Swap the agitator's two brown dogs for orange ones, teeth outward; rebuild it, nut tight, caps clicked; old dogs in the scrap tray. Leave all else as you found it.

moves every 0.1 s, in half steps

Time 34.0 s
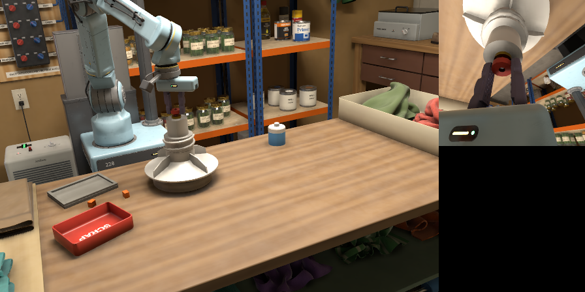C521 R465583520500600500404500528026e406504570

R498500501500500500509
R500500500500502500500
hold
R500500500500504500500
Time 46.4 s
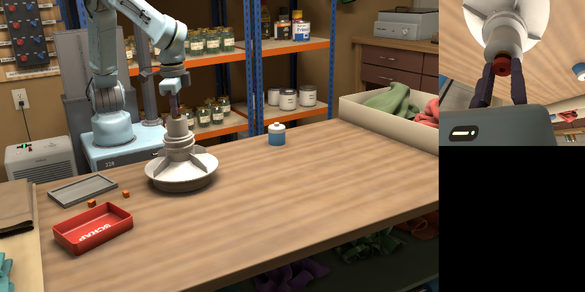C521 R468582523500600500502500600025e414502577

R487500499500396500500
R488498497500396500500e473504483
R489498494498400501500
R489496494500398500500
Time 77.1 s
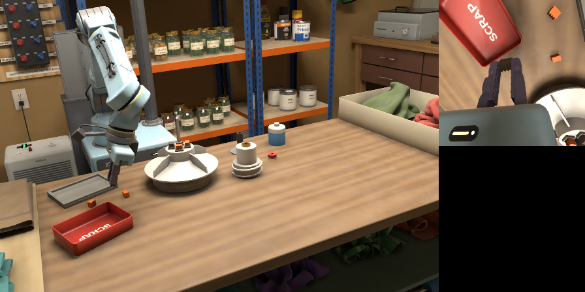C521 R430610471468594488464499593017e416524547

R464582424500542500500
R474576441499526498500
R484562463497512499500
R494546485
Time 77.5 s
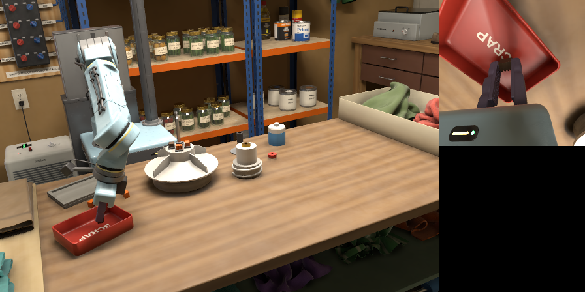C521 R424626460466594494481500598017e417543534

R498532496
R502518499
R502508499
hold
hold
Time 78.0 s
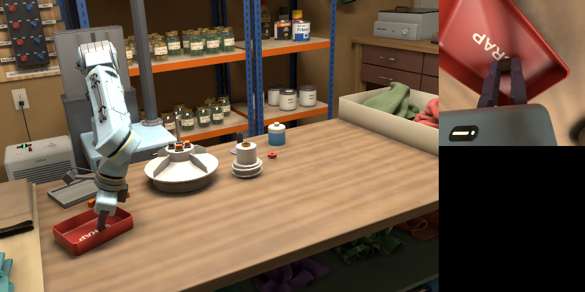C521 R425630460467594493481500598017e417545533

R500500500500500500510
hold
hold
hold
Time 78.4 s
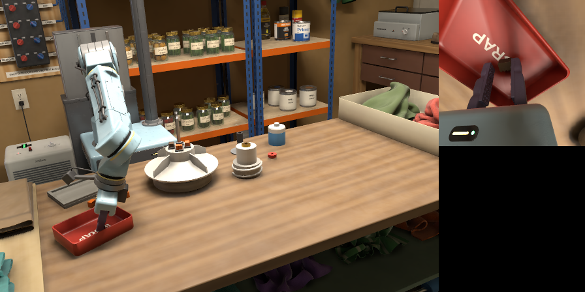C521 R425630460466594493481500598027e417545533

R499496503
R499486507
R499468507
R499450503
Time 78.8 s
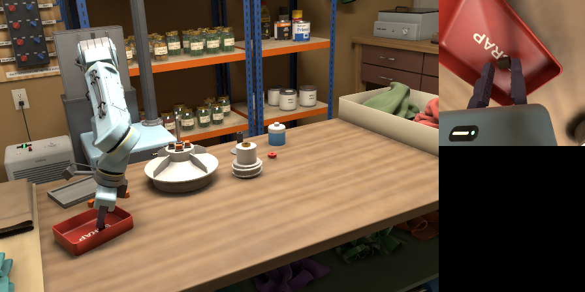C521 R424626461467594493481500598027e417543534

R500440504502512499500
R497438512502530499500
R490440526500552500500
R483440547500576500500
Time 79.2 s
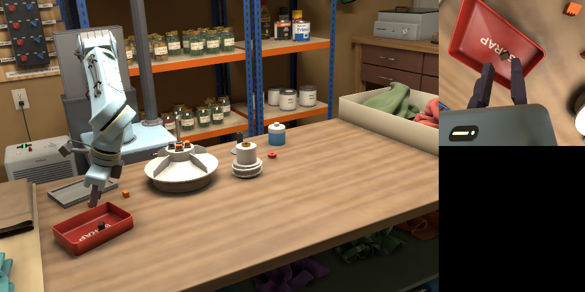C521 R423613463466594501503500600027e417538537

R478446564500592500500
R475458577502602499500
R473476582502598499500
R472494580502594499500
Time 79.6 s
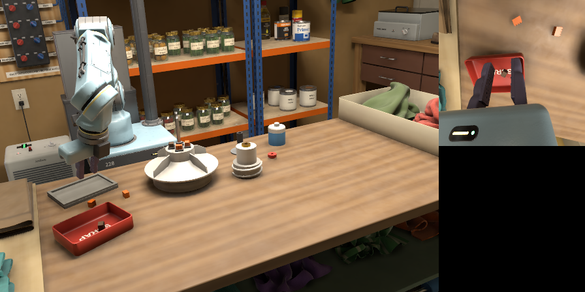C521 R418604479475594523569500573027e414528543

R478514569502580499500
R484532548502560499500
R490538526503534501500
R496536511501514502500
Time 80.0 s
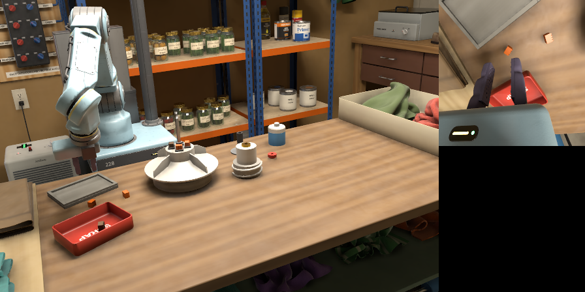C521 R414609490488594532594500534027e411523547

R499526503
hold
hold
hold
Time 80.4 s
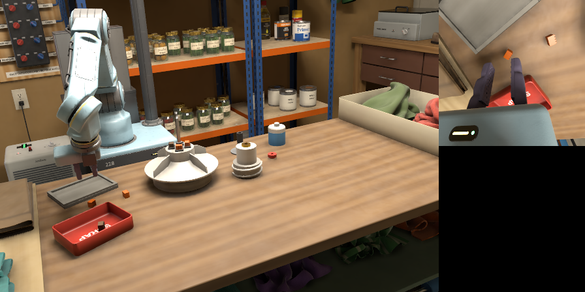C521 R414612491488594532594500533027e411524546

R498506501500492500500
R498512501500480500500
R496516502500460500500
R494518501500440500500
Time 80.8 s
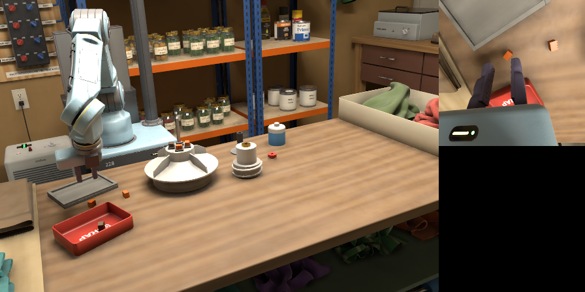C521 R413614491483594530588500548027e412524546

R494522501500428500500
R494524501500422500500
R496522500500434500500
R497520499498452501500
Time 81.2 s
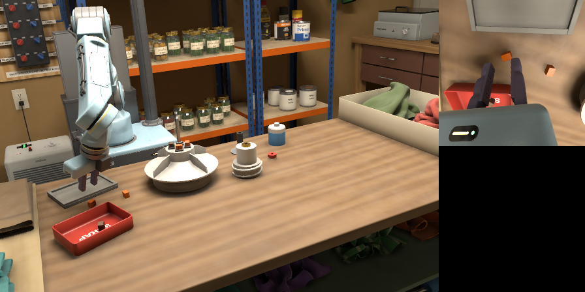C521 R412619491471594518550499587027e412523547

R499520498498476501500
R500520500
R500514500
hold
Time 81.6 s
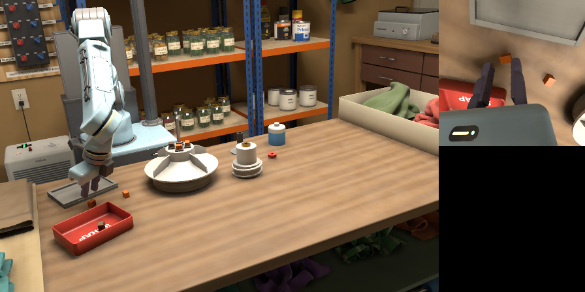C521 R412623491469594514540500591027e413524547

R500500500
hold
R500502500
R502510499
R501522497
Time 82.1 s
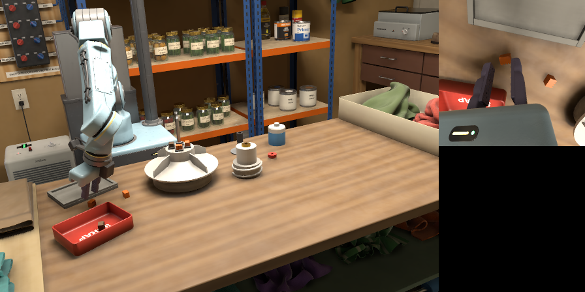C521 R412625491469594514541500591027e413524546

R501528497
R499528498
R498520496
R498512495
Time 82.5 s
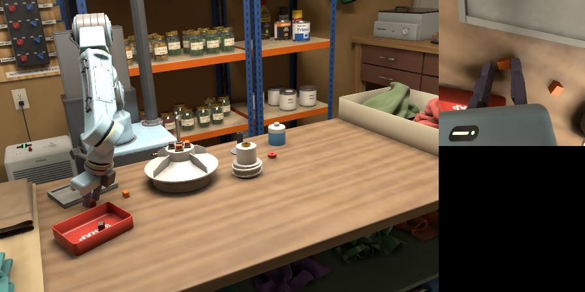C521 R412630490469594514541500591027e414528544

R498504496500502500500
hold
hold
R500500500500500500481
hold
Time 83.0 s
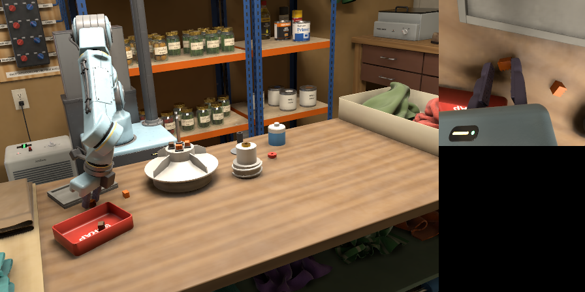C521 R412630489469594514541500591027e413528543

hold
hold
hold
hold
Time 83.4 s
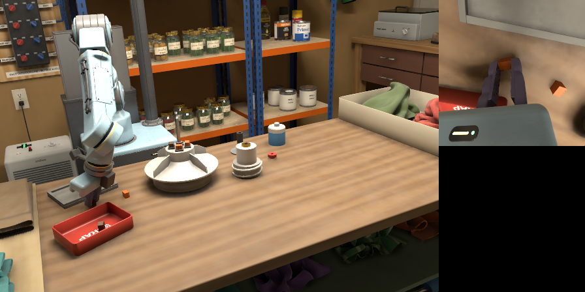C521 R412630489469594514541500591017e413528543

R500498500
R500486500
R500470500500498500500
R504446505500494500500
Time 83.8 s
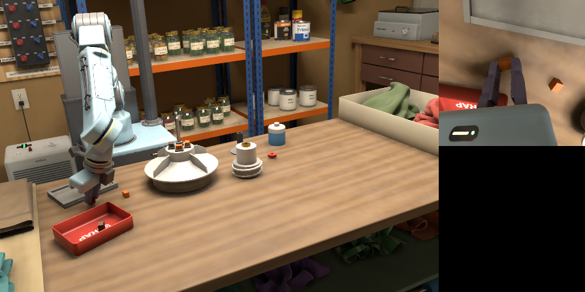C521 R412627489469594514541500591017e413526544

R512424512500484500500
R527408527500458500500
R543406542500434500500
R555410555501420502500
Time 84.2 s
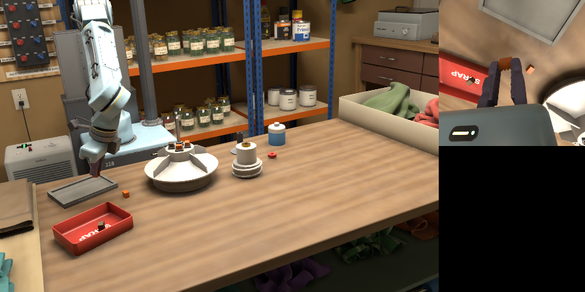C521 R418608495467594504512500599017e413513558

R561416560501414502500
R569420564500412500500
R574426564500414500500
R581432565500412500500
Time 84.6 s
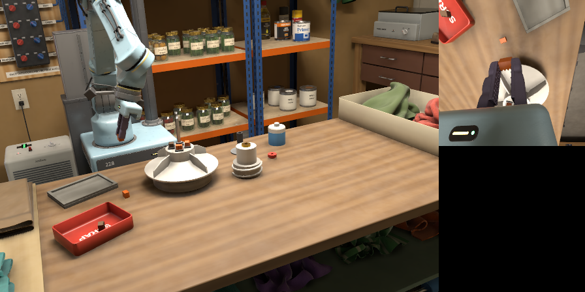C521 R433590509471594482447500585017e411500579

R585440565500412500500
R592450565500414500500
R596464559503416501500
R588494540503426501500
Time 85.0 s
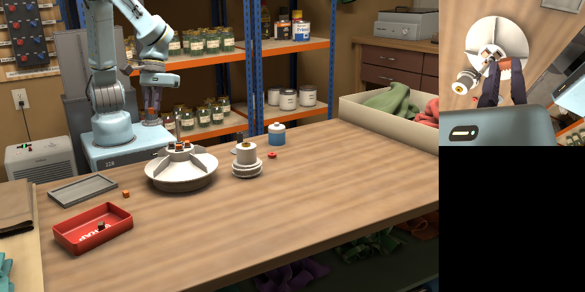C521 R453579523488594468406499534017e408494593

R573528518500440500500
R555562500499452498500
R534582492501464497500
R515582489502480499500
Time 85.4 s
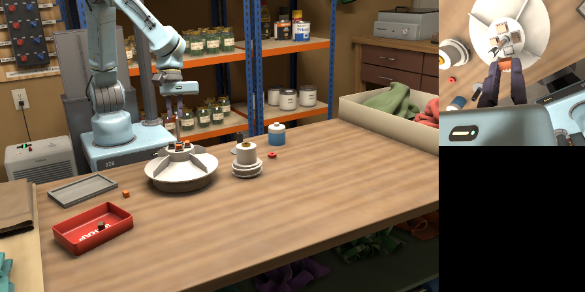C521 R465590525501594466400500496017e412497587

R504566494500494500500
R499546498
R498528501
R498514501
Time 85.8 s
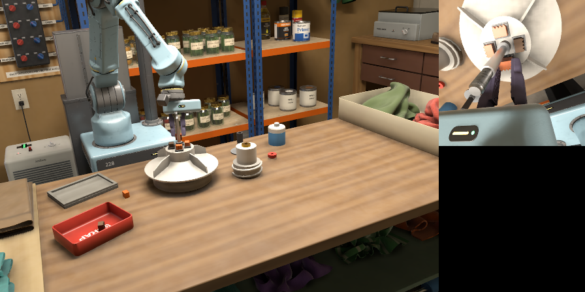C521 R466601524502594466400500493017e416500581

R500504500
hold
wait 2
R500502500
R501504502
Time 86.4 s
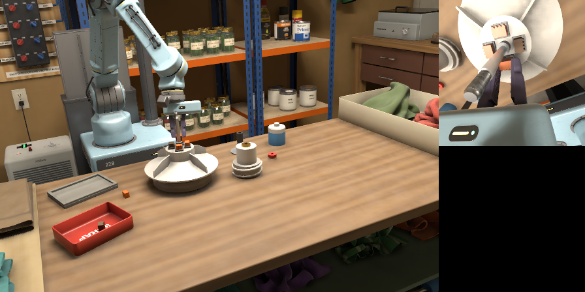C521 R466602524502594466400500494017e416500581

R501506502
R500506500
R499508503
R500510504
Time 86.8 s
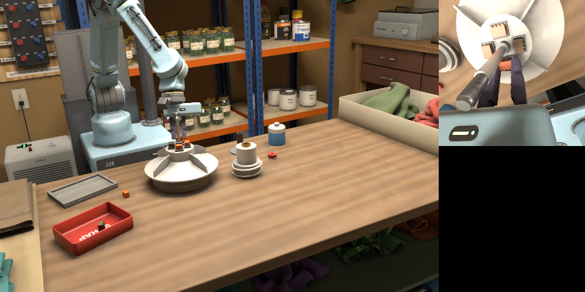C521 R466603525502594466400500494017e416501580

R501510502
R502508499
R500508500
R500506500
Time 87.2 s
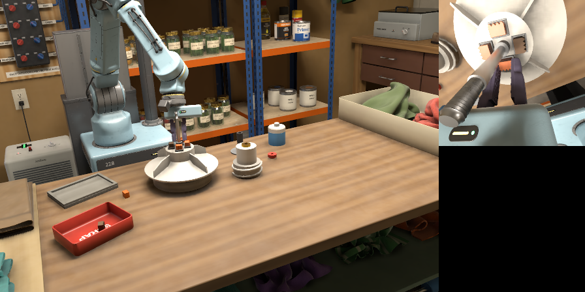C521 R466605525502594466400500494017e417501580

R500500500
hold
hold
hold
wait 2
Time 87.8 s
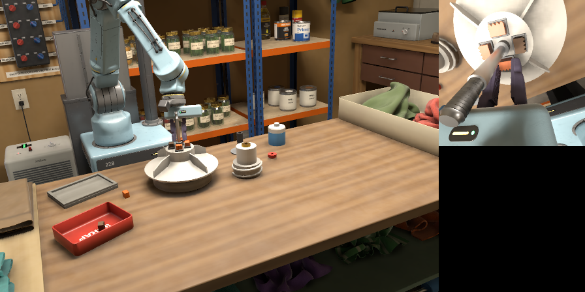C521 R466605525502594466400500494017e417501580

R500500500500500500510
hold
hold
R500500500
